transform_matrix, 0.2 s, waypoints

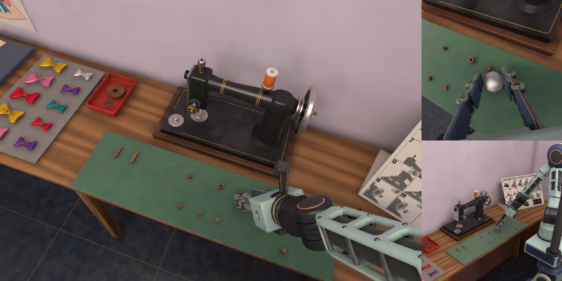R 454 -15 59, 40 35 -85, 62 -79 -4, 39. Base. Camera 143 31 750, 53 12 -84, 30 -95 6
matrix: 0.678 0.617 0.400 0.454 0.508 -0.786 0.352 -0.015 0.532 -0.036 -0.846 0.059; gripper: 0.039
base: 0.000 0.000 0.000

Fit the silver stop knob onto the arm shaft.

matrix: 0.717 0.582 0.385 0.465 0.426 -0.802 0.419 -0.033 0.552 -0.136 -0.823 0.081; gripper: 0.000
